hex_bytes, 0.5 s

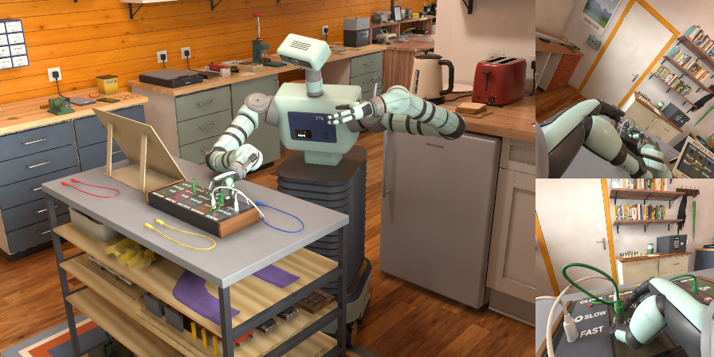R -169 684 1632, 4 61 -80, -98 -14 -16, 2, tips 17 27 91, 16 46 93, 6 38 53. L 190 448 1739, -91 17 38, 36 -13 92, 81, tips 13 10 103, 18 -89 104, 3 -89 105. Base. Camera 748, -1 35 94, 100 4 0

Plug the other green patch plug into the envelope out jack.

80680E806800800800FFF80080080080E7F27F68008008008027FA8108008008000008008008008008008008008008007FD803800
